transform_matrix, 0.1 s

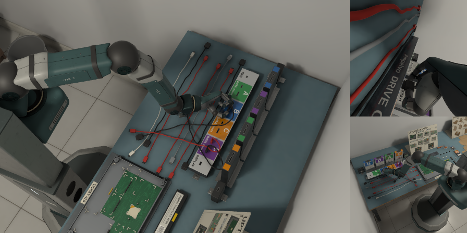R 391 -593 46, -11 -90 -43, 98 -17 11, 7, tips 11 32 105, 19 62 108, 6 45 63. Base. Camera -305 -755 1431, 39 23 -89, 38 -92 -7
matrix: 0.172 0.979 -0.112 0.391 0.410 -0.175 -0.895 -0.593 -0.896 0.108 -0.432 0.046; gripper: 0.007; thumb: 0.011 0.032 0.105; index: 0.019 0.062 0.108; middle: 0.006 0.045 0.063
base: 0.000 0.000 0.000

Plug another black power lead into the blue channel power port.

matrix: 0.167 0.979 -0.115 0.389 0.414 -0.175 -0.893 -0.593 -0.895 0.102 -0.434 0.036; gripper: 0.000; thumb: 0.020 0.055 0.092; index: 0.024 0.038 0.092; middle: 0.007 0.045 0.062
